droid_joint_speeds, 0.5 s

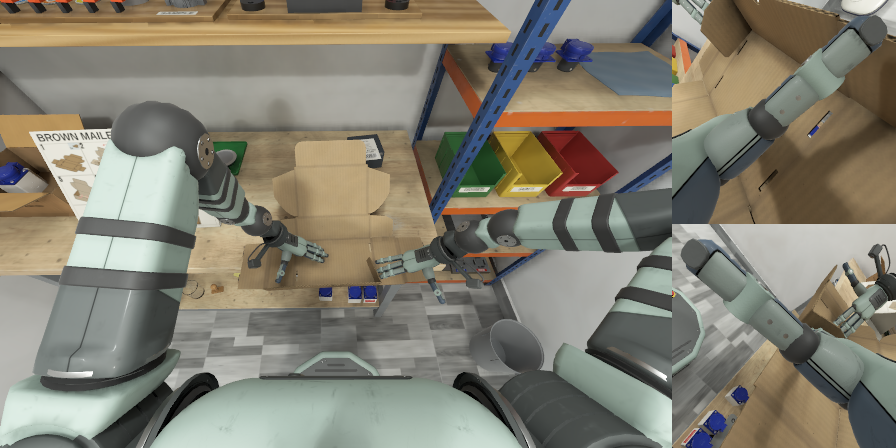R joints 125 46 17 120 9 -18 -117, 366 -203 935, 0 -5 -100, -1 100 -5, 81, tips 103 1 26, 22 120 81, 5 129 86, -17 128 74. L joints 119 -5 -5 107 -32 -8 -78, 424 122 906, 0 22 -97, -7 97 22, 81, tips 103 -1 27, 22 -122 79, 4 -135 78, -14 -122 81. Torso joints 823. Base. Head 0 56. Camera 122 -4 1545, 56 0 -83, 0 -100 0

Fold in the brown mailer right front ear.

[-0.24, -0.46, 0.20, -0.23, -0.05, -0.23, -0.19, 0.00, 0.000, 0.000, 0.000, 0.002, -0.004, 0.005, 0.000, -0.001, 0.003, 0.003, -0.009, 0.013, 0.01, -0.01, 0.00, 0.01, 0.00, 0.01, 0.00, 0.00, 0.000, 0.000, 0.000, 0.004, -0.001, 0.000, -0.004, -0.002, -0.004, -0.003, 0.004, 0.004, 0.000, 0.000, 0.000, 0.000, 0.00, 0.00]
